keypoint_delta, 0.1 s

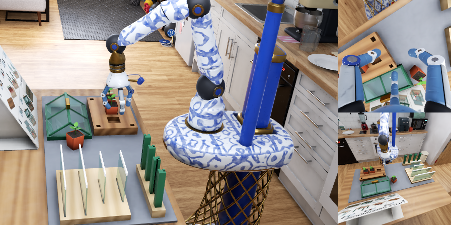R -95 844 1621, 12 99 -5, -68 5 -73, 70, tips 0 -43 147, 37 21 147, -38 22 147. Base. Camera 1873, 5 46 88, 99 -12 0

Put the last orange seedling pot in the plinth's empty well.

R500500501503500503497500496t500500500i500500500m500500500 B500534501
